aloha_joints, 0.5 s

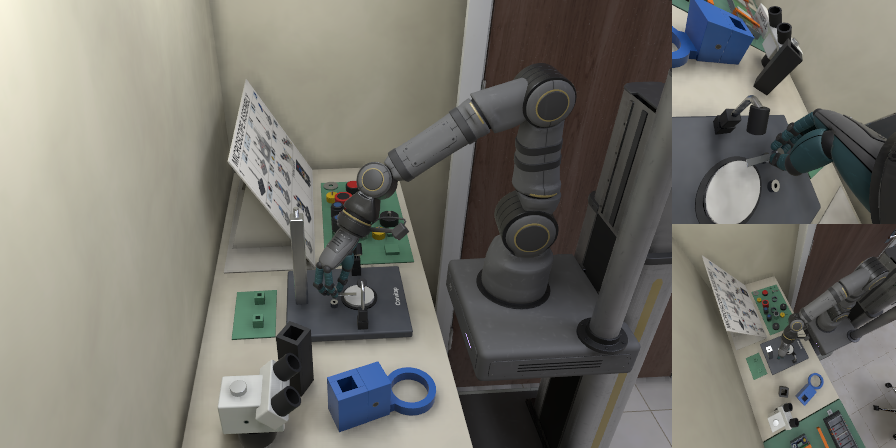R joints 5 -4 8 128 43 29 -65, 436 89 881, 2 1 -100, 82 57 2, 5, tips 12 31 104, 20 46 105, 5 50 105. Torso joints 428. Base. Camera 469 915 1597, -4 -82 -57, -100 6 -2
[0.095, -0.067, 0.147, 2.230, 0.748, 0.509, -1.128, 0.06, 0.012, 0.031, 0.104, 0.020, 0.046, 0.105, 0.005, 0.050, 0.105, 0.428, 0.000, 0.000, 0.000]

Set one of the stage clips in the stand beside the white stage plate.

[0.093, -0.053, 0.143, 2.230, 0.772, 0.507, -1.170, 0.00, 0.012, 0.037, 0.102, 0.020, 0.044, 0.105, 0.005, 0.045, 0.103, 0.428, 0.000, 0.000, 0.000]
